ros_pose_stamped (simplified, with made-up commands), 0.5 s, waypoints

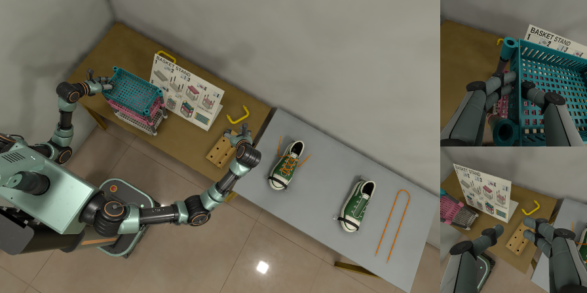R 625 -450 443, 54 40 -74, 51 -86 -10, 30, tips 0 -24 145, 12 23 147, -12 23 147. L 574 196 316, 76 -15 -63, 4 -96 28, 0, tips 0 9 144, 12 -4 144, -12 -9 146. Base. Camera 178 -501 1607, 29 6 -96, 50 -86 9
right_pose: {position: {x: 0.6253, y: -0.4501, z: 0.4426}, orientation: {x: -0.904, y: -0.230, z: -0.333, w: 0.138}}
right_gripper: {position: 0.0299}
right_thumb: {thumb_x: 0.0000, thumb_y: -0.0243, thumb_z: 0.1453}
right_index: {index_x: 0.0115, index_y: 0.0228, index_z: 0.1469}
right_middle: {middle_x: -0.0115, middle_y: 0.0228, middle_z: 0.1469}
left_pose: {position: {x: 0.5739, y: 0.1957, z: 0.3163}, orientation: {x: 0.900, y: 0.075, z: 0.413, w: 0.120}}
left_gripper: {position: 0.0000}
left_thumb: {thumb_x: 0.0000, thumb_y: 0.0085, thumb_z: 0.1442}
left_index: {index_x: 0.0115, index_y: -0.0035, index_z: 0.1445}
left_middle: {middle_x: -0.0115, middle_y: -0.0086, middle_z: 0.1463}
base: {forward: 0.0000, left: 0.0000, turn_left: 0.000}

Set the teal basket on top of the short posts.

right_pose: {position: {x: 0.6252, y: -0.4502, z: 0.4426}, orientation: {x: -0.904, y: -0.230, z: -0.332, w: 0.138}}
right_gripper: {position: 0.0300}
right_thumb: {thumb_x: 0.0000, thumb_y: -0.0244, thumb_z: 0.1460}
right_index: {index_x: 0.0115, index_y: 0.0229, index_z: 0.1468}
right_middle: {middle_x: -0.0115, middle_y: 0.0229, middle_z: 0.1468}
left_pose: {position: {x: 0.5733, y: 0.1949, z: 0.3061}, orientation: {x: 0.906, y: 0.053, z: 0.414, w: 0.071}}
left_thumb: {thumb_x: 0.0000, thumb_y: -0.0181, thumb_z: 0.1270}
left_index: {index_x: 0.0115, index_y: 0.0137, index_z: 0.1353}
left_middle: {middle_x: -0.0115, middle_y: 0.0159, middle_z: 0.1332}
